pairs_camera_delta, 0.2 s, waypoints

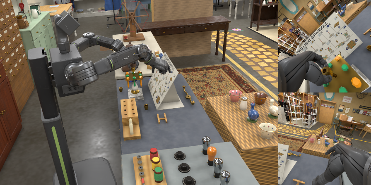R 118 -112 1422, 11 55 83, 99 -1 -12, 53, tips 12 -5 104, 12 84 105, 5 37 62, -8 34 55, -18 33 50. L -43 -177 1943, 7 88 47, -99 11 -5, 23, tips 13 -21 104, 20 -56 105, 5 -58 105, -8 -35 47, -18 -35 43. Base. Camera 961, -7 -89 -46

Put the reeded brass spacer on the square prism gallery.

R: position x=+0 y=+0 z=+0 grip=+1 thumb thumb_x=+0 thumb_y=+0 thumb_z=+0 index index_x=-1 index_y=-1 index_z=+0 middle middle_x=+0 middle_y=+0 middle_z=-1 little little_x=+0 little_y=+1 little_z=-1 | L: position x=+0 y=+6 z=+3 grip=-15 thumb thumb_x=+1 thumb_y=-18 thumb_z=-5 index index_x=-1 index_y=+10 index_z=-2 middle middle_x=+0 middle_y=+8 middle_z=-3 ring ring_x=+0 ring_y=+0 ring_z=+1 little little_x=+0 little_y=+0 little_z=+0 | base forward=+0 left=+0 turn_left=+0.0
